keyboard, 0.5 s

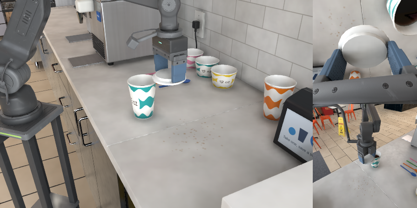R 29 317 754, 0 100 0, -48 0 87, 79. Camera 500, -1 49 87, 100 2 0

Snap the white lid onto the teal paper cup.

> a68 f6 w60 x2
